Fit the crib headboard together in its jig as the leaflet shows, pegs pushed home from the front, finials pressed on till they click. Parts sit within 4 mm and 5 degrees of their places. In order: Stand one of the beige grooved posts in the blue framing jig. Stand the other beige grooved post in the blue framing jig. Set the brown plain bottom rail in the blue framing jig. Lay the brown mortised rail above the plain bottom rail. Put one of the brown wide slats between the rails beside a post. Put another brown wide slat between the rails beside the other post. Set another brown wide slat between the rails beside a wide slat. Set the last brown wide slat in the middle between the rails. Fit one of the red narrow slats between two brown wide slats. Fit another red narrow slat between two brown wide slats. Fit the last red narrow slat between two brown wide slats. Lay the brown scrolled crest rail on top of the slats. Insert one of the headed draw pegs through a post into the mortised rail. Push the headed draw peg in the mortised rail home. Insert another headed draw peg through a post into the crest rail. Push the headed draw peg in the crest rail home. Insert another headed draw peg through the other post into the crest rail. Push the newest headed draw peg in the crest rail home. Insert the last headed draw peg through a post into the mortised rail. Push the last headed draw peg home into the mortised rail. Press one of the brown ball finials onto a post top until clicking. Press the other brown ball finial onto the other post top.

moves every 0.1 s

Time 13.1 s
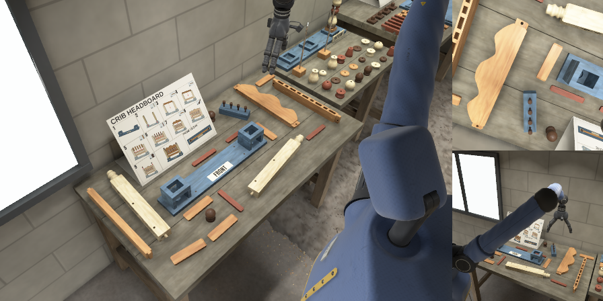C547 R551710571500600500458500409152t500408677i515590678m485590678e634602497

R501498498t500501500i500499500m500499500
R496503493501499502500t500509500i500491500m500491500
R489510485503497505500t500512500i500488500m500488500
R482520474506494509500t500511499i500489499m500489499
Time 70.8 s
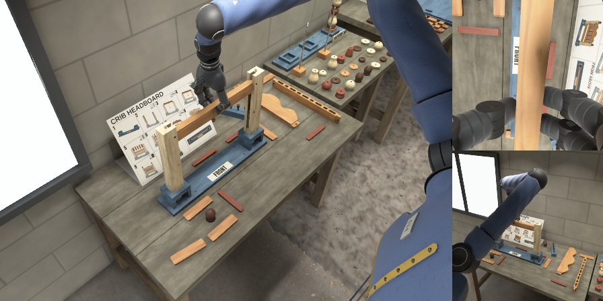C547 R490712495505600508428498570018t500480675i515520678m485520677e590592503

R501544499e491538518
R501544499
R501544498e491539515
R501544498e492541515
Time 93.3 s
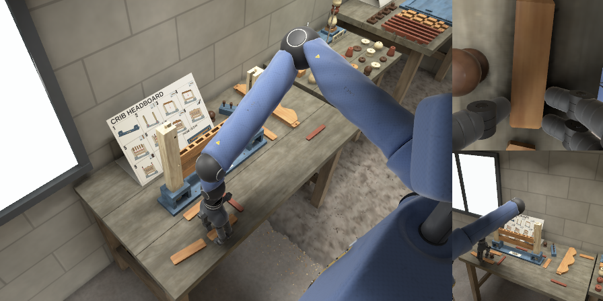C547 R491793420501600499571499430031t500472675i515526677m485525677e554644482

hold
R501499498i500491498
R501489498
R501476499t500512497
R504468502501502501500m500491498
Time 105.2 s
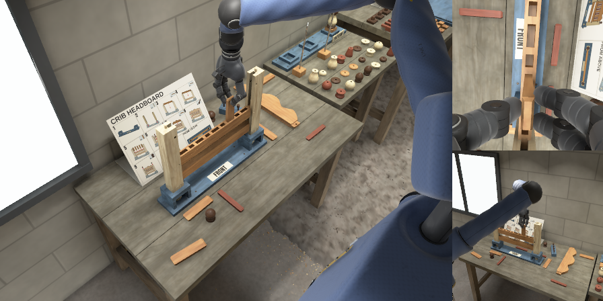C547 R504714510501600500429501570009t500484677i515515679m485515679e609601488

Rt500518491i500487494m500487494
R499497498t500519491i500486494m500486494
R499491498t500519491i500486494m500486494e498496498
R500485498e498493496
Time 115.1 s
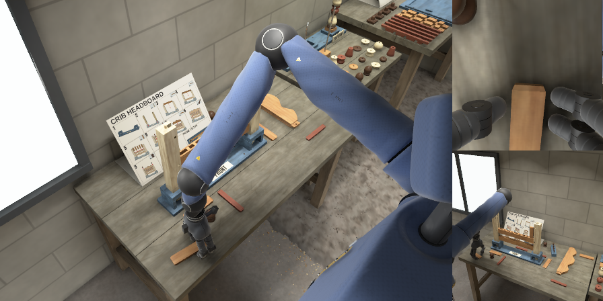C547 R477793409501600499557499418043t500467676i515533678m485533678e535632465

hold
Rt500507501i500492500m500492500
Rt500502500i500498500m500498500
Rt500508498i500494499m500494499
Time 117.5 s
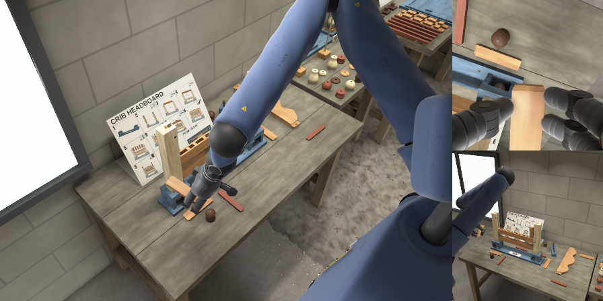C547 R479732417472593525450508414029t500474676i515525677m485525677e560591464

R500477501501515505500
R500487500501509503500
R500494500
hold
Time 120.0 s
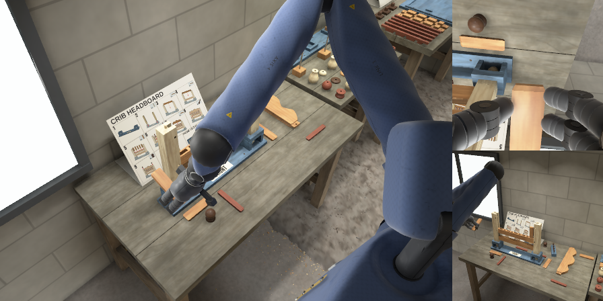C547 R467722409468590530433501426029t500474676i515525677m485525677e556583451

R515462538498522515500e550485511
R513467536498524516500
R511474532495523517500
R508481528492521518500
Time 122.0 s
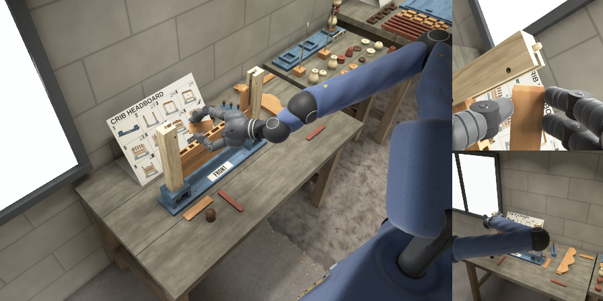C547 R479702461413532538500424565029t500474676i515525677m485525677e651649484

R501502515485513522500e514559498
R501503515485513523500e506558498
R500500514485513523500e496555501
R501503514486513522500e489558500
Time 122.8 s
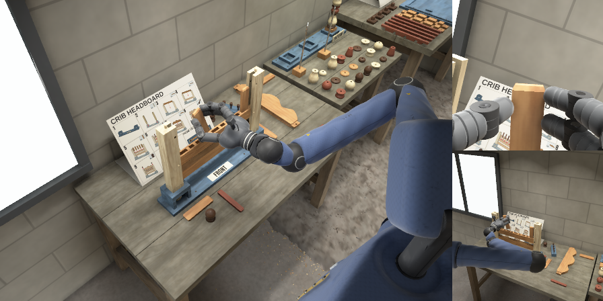C547 R480704475422505562560478577029t500474676i515525677m485525677e643690483

R499504510489511517500
R499506506493508513500
R498511503497505508500e484537491
R498515500499503503500e495534489
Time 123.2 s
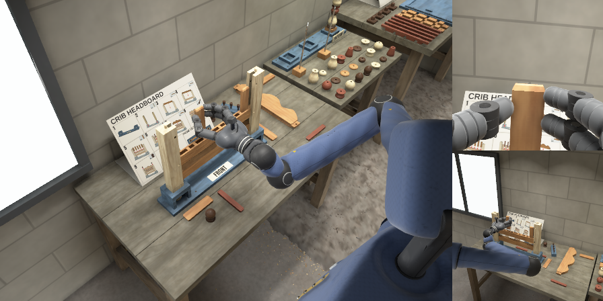C547 R481707480429501570570499571029t500474676i515525677m485525677e634706481

R499511498e500524491
hold
R498498497501500501500
Rt500514496i500490497m500491498
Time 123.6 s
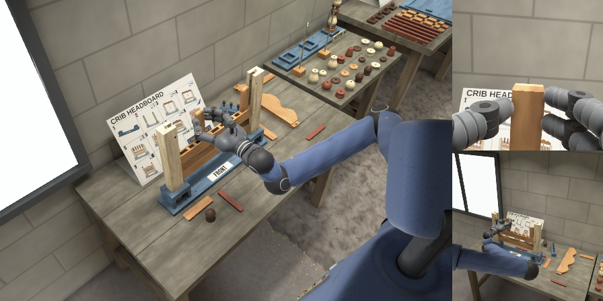C547 R481711479430501571571500570029t500474676i515525677m485525677e633713479

R499498498
R499499498
R498504498
R497509498501499500500
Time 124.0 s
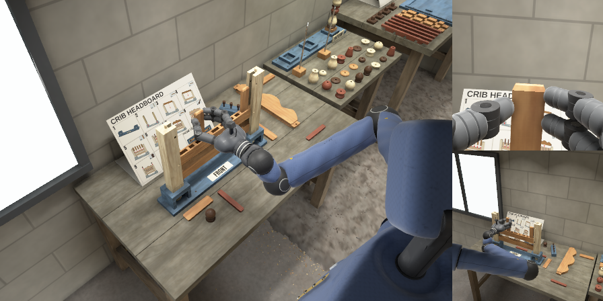C547 R480711479430500571571500570028t500475676i515525677m485526678e633714479

R498511498
R500512498
R500514498i500490497m500490497e505500499
R499511498t500491504i500505503m500504502
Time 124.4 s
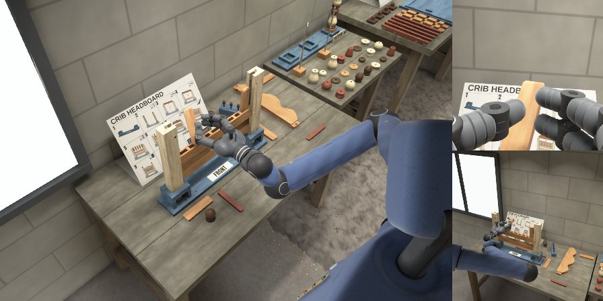C547 R480717479429500571571499571007t500487672i515516675m485517675e634716478

R499505498
hold
Ri500502501
hold
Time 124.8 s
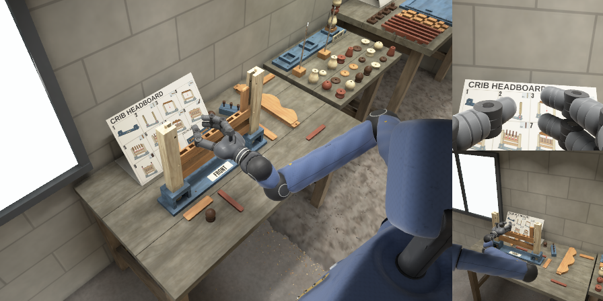C547 R480719479429500571571499571023t500477676i515522678m485522678e633716477

Rt500499500
hold
hold
R500499498
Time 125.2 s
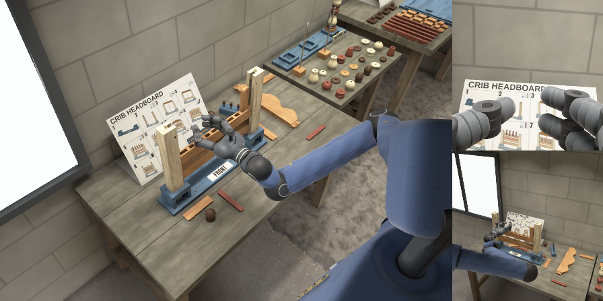C547 R480719479429500571571499571024t500476676i515523678m485522678e633716477

Rt500498500i500502500m500502500
R499498499503500497500t500490500i500510500m500510500
R499497499507499493500t500490500i500510500m500510500
R499497500511498487500
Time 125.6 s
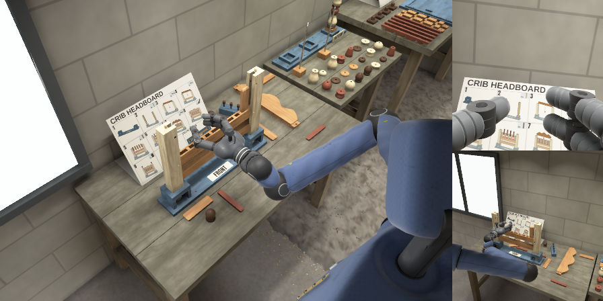C547 R480718480429500570570493571039t500468677i515530678m485530678e634715478

R500496500514497483500e513477506
R500495501517497479500e513471508
R499495501518497478500e514472507
R499495501519497477500e514472506
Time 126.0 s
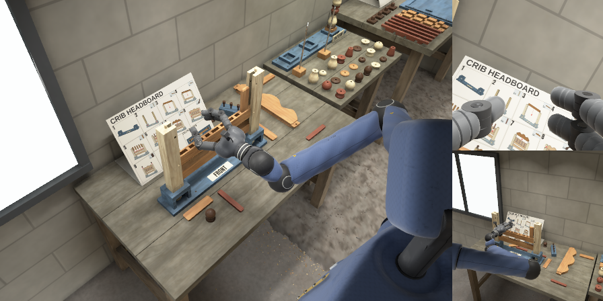C547 R479717481427503568561458568044t500466676i515533678m485533678e637707480

R499496501519497478500e514472506
R499495502519496478500e514472505
R499495501518496477500e512472505
R499494500518497477500e510470505
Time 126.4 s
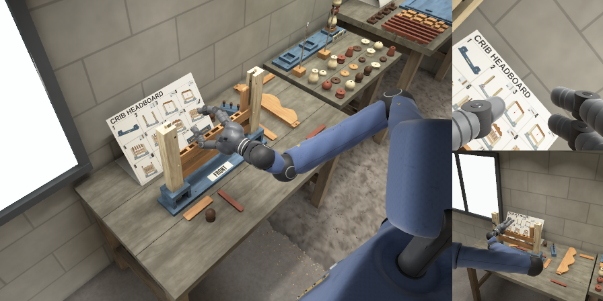C547 R479716482425508566539425553044t500466676i515533678m485533678e641697482

R499495500518497477500e510471504
R499495500518496478500e509473504
R499495501519496478500e507473504
R499495501519497477500
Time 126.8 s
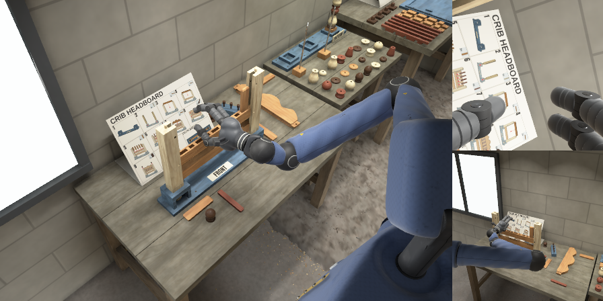C547 R479715483425513565510405530045t500466676i515533678m485533678e642686484

R498495501518497477500
R498495500518497478500e503474502
R499496500518497478500e501475503
R499495500519497477500e500476502
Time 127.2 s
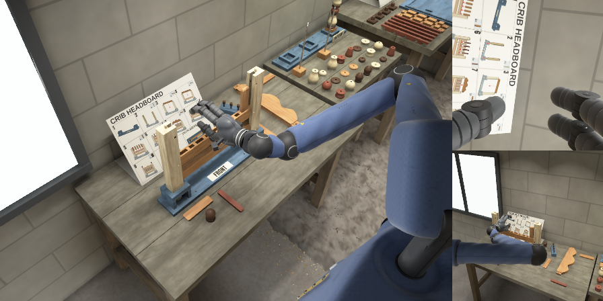C547 R478713484428518567479402503045t500466676i515533678m485533678e641677486

R499495500518497477500e500476502
R499496500518496478500e501478501
R498496500518494478500e503478500
R499496501518493478500e505478500
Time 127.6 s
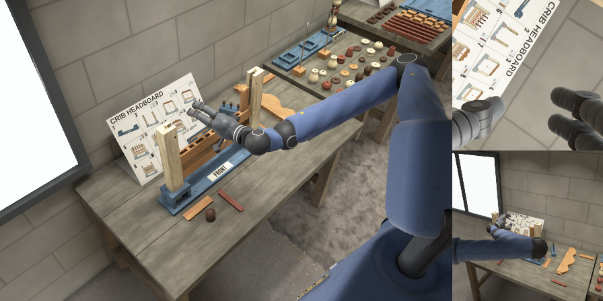C547 R478712485430521568450417475045t500466676i515533678m485533678e640667487

R500496501518492479500e506478499
R499497501517491479500e507479499
R499496501517490478500
R499495502517491478500e503476498
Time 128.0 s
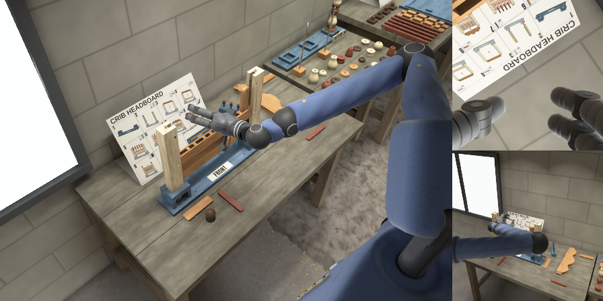C547 R477710487428525565434445448045t500466676i515533678m485533678e641658487

R499495501517491479500e501475498
R498495501517491479500e497476499
R499496501517491478500e497476498
R499495502517491478500e495474498
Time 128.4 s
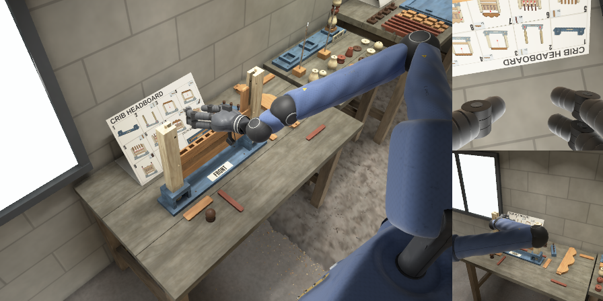C547 R477709488428530562432482429045t500466676i515533678m485533678e640648486

R498494502518491478500e493474498
R498495501518491478500e491475498
R498495501517491479500e492475497
R498495501517491479500e490475497
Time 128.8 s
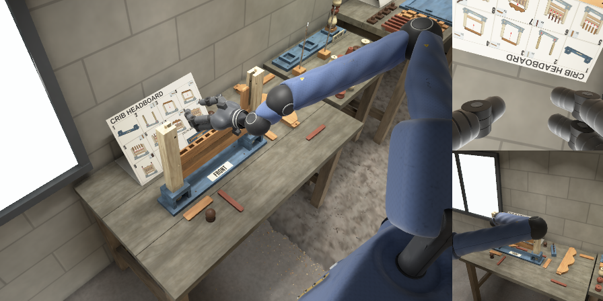C547 R477708489429535561443522421045t500466676i515533678m485533678e636637485

R499495501518491478500e487475497
R499494501518491478500e486476497
R498495501517491479500e485475496
R498494501518491479500
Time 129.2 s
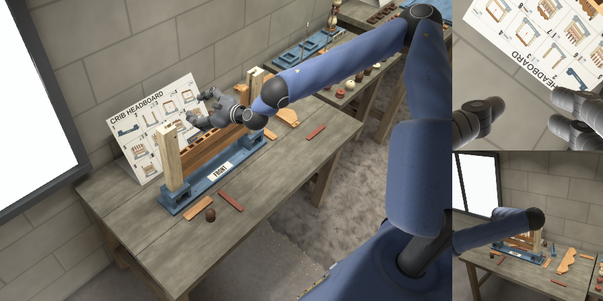C547 R476706490432540561465557425045t500466676i515533678m485533678e630626484

R498495501518491478500
R499495501518491479500
R498495501517489480500e492481495
R499496501516487480500e500485495
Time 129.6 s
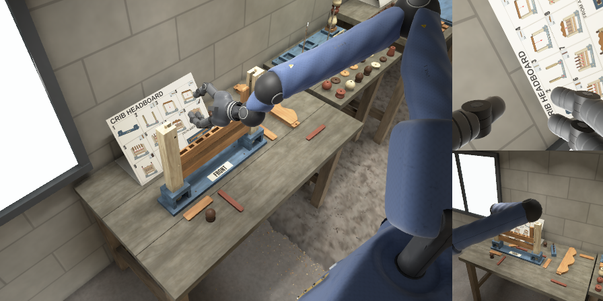C547 R476705491435543562496581441045t500466676i515533678m485533678e625617482

R499494502516486480500e504487495
R499495501516485481500e506490495
R498494501516485481500e511503500
R499495501516485481500e512509502
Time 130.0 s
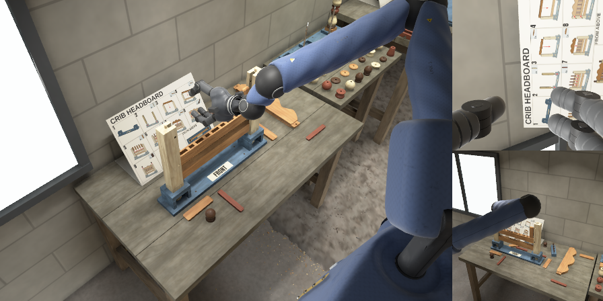C547 R475704492434546559530588465045t500466676i515533678m485533678e626612480

R499496502516485481500e508502500
R499495502516485481500e504491496
R499494501516485481500e501488495
R498494501516485481500e500487495
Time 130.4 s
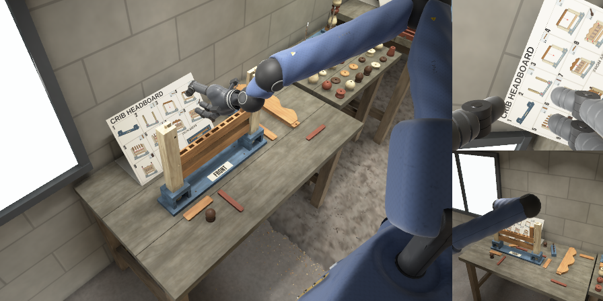C547 R475702494434551556558581495045t500466676i515533678m485533678e627610479

R498495501516484481500e502499499
R499495501516485481500e503505502
R500496502516485481500
R498495502516485481500
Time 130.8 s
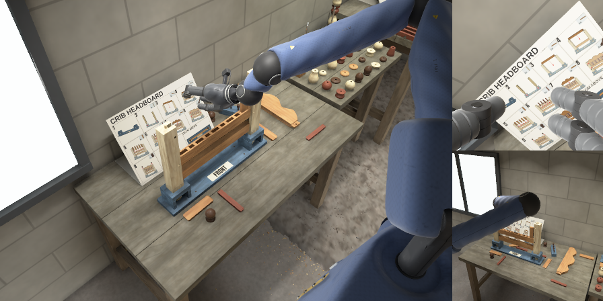C547 R475701495436555554575560527045t500466676i515533678m485533678e627608478

R498495501516485480500
R498494500516485481500
R498494501516485481500e494496498
R499496501515486482500e495502501
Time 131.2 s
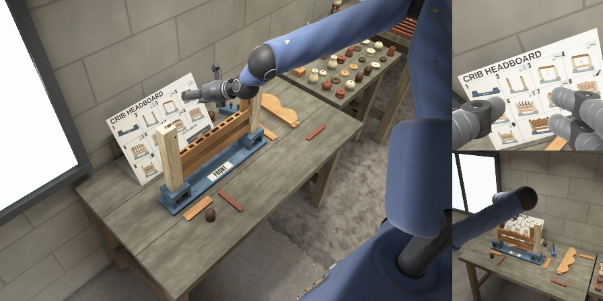C547 R474700496440559554578529555045t500466676i515533678m485533678e623602476

R499497501514487483500
R499496501512489486500
R499496499509492490500
R499497498505496494500
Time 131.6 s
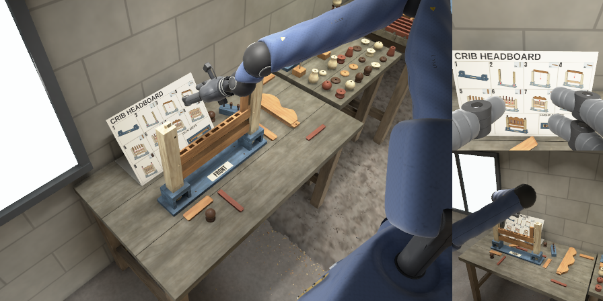C547 R474699497443561555571503571045t500466676i515533678m485533678e620600475

hold
hold
R500498499500500500500
R500498499
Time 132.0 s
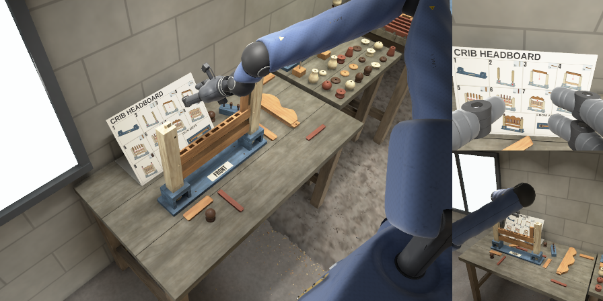C547 R474699497444562555570500571045t500466676i515533678m485533678e619599474

hold
Rt500501500i500498500m500499500
R502499500498503502500t500503500m500498500
R505500502494507504500t500501500m500499500
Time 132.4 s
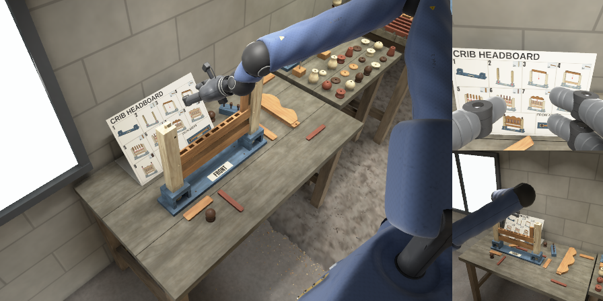C547 R474699497444562555572503569042t500467676i515531678m485532678e619599474

R509502504490512506500t500503499i500497499m500497499
R512502506487517508500t500501500i500499500m500499500
R514503506485520510500
R516503507483521510500i500501500e508506502
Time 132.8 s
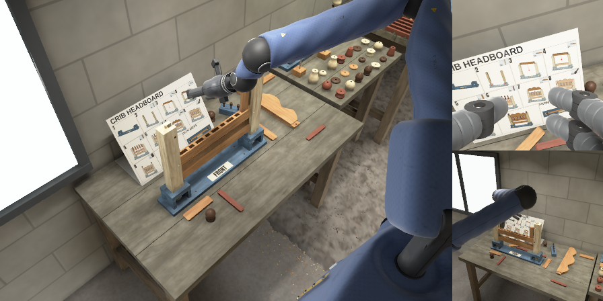C547 R480701501450566556585524547039t500468676i515530678m485530678e621601475

R517504508483521510500e510506502
R516503509483521511500e511508503
R516503508483522511500
R516503508483522511500
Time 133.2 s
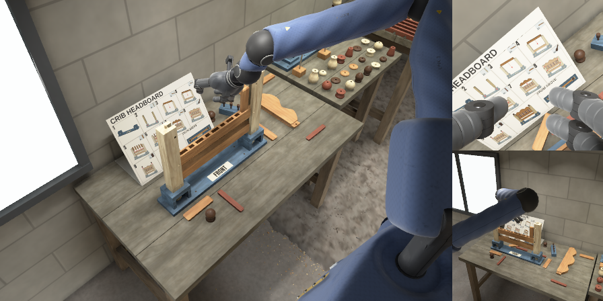C547 R487703505456573552588545511040t500468676i515531678m485531678e625603476

R516504508483521510500
R516503509483521510500
R516502509483521511500
R517503509483521511500e519514502
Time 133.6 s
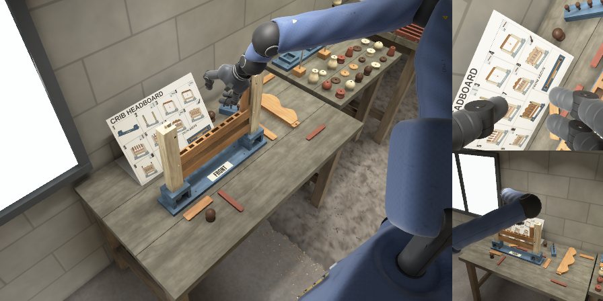C547 R494705509460579546578556472040t500468676i515531678m485531678e632608477

R516504508484520510500e518512501
R515502508485519509500
R512502506488515507500
R508501504491511506500
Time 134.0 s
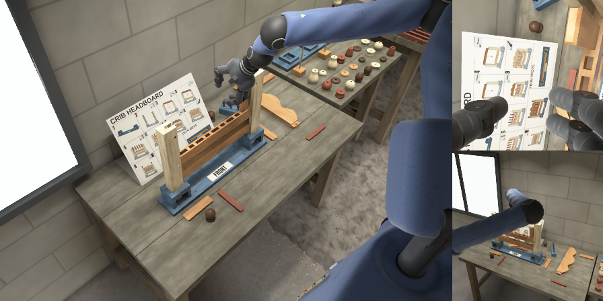C547 R500707512461583539560556443040t500468676i515531678m485531678e639613478

R504500501495507503500
R502499500498503501500
hold
hold
R499498498
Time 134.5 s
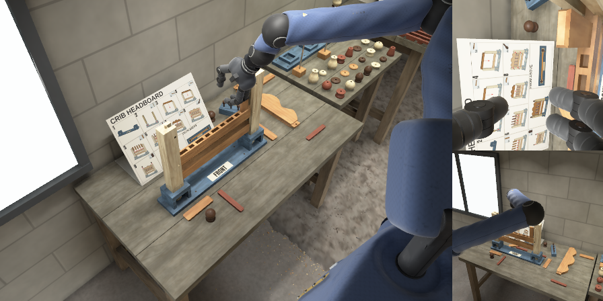C547 R501707513461584538557555439040t500468676i515531678m485531678e641614478

R499495498
R500489498e502493500
R500481498e502485500
R499473498e502480500
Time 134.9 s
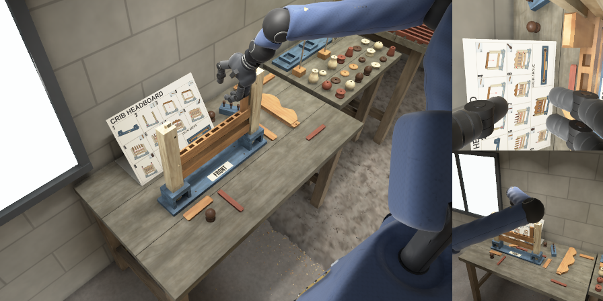C547 R501702513461584538557555439040t500468676i515531678m485531678e641610478

R499474498e502482501
R500476499e502482501
R500477499e502481501
R500478499e501481501
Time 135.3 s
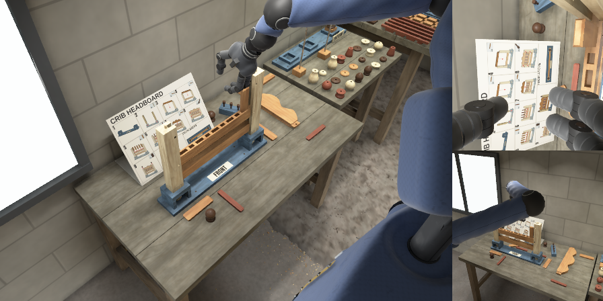C547 R501692513461584538557555439040t500468676i515531678m485531678e641601478

R499477498e501481501
R499478498e501481501
R500481498e501483501
R500488498e502489502
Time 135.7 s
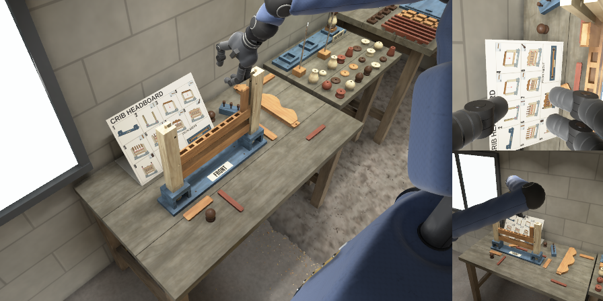C547 R501684513461584538557555439040t500468676i515531678m485531678e640592478

hold
hold
hold
hold
hold
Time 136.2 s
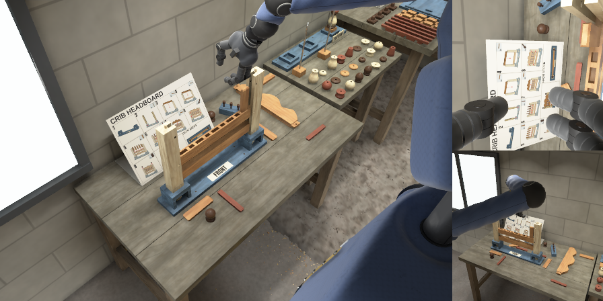C547 R501684513461584538557555439040t500468676i515531678m485531678e640591478

B500503506
B500511520
B499520537
B498528552
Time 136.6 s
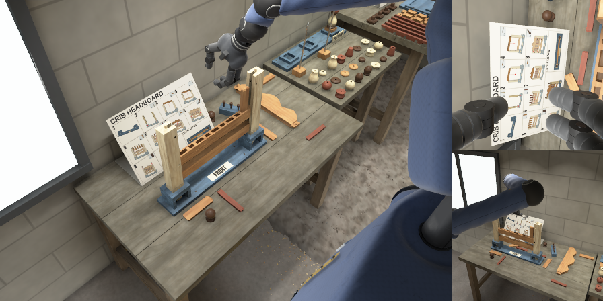C547 R487684507458583536560555442040t500468676i515531678m485531678e627591479

B497533561
R499498497 B497534562
B497530555
B498522543
